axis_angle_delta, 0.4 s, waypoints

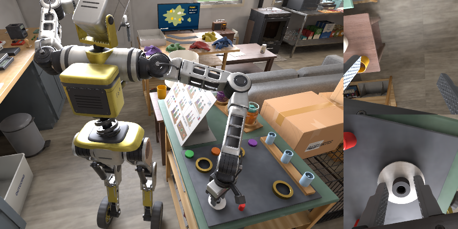R -245 -478 811, 0 0 -100, -71 71 0, 37. L 477 86 1156, 0 0 -100, 0 100 0, 110. Base. Camera -659 -343 1530, 78 8 -62, 11 -99 1

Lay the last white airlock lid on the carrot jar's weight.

right position: 0.0 0.0 0.0; gripper: 0.0
left position: 0.0 0.0 0.0
base: 0.0 0.0 0.0
